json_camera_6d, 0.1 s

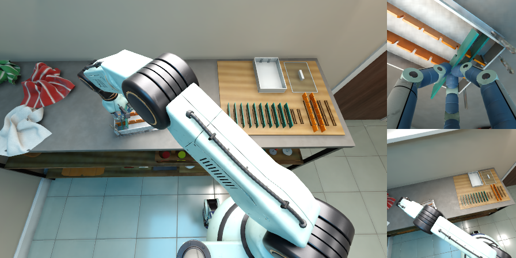R -302 -68 769, -1 37 93, -98 18 -9, 0, tips 0 -8 146, 5 4 146, -5 4 145. Base. Camera 739, 0 -43 -90
{"arm": {"position": [-0.302, -0.068, 0.769], "rotation": [0.200, 0.911, -0.360, -0.980, 0.181, -0.087], "gripper": 0.000, "thumb": [0.000, -0.008, 0.146], "index": [0.005, 0.004, 0.146], "middle": [-0.005, 0.004, 0.145]}, "base": [0.000, 0.000, 0.000]}

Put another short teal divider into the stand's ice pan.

{"arm": {"position": [-0.302, -0.065, 0.774], "rotation": [0.201, 0.911, -0.360, -0.980, 0.181, -0.087], "gripper": 0.036, "thumb": [0.000, 0.019, 0.127], "index": [-0.025, -0.015, 0.116], "middle": [0.025, -0.015, 0.116]}, "base": [0.000, 0.000, 0.000]}
